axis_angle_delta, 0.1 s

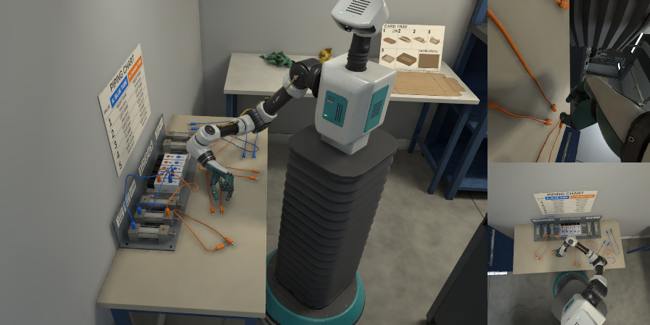R 405 -201 905, 55 58 -60, -72 69 0, 13, tips 15 27 124, 16 67 125, 7 43 74, -10 40 66, -22 39 60. Base. Camera 1034 603 1864, -53 -58 -61, -75 66 2

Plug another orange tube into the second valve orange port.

position: 0.5 0.4 -0.7; index: 0.0 0.0 0.0; middle: 0.0 0.0 -0.1; ring: 0.0 0.0 -0.1
base: 0.0 0.0 0.0
